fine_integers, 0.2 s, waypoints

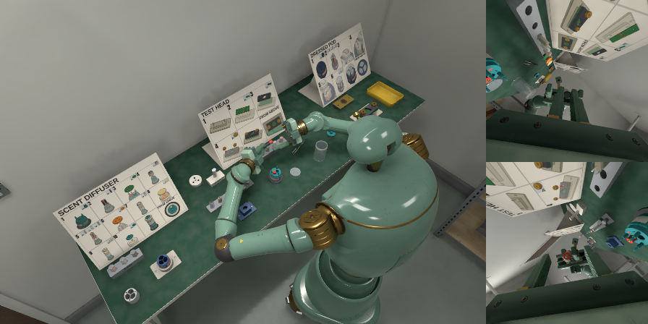R 531 25 1021, 30 94 -17, -51 1 -86, 64. L 530 81 1020, 34 -92 -17, 50 2 87, 13. Base. Camera -147 659 2090, 50 -34 -79, -62 -78 -6
53110,2471,102083,-16024,6991,1447,6393,53050,8052,101994,15885,7202,-1010,1276,0,0,0

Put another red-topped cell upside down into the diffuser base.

52981,2041,102103,-16019,6983,1450,6393,52975,8322,101978,16031,7106,-985,641,-5,7,0
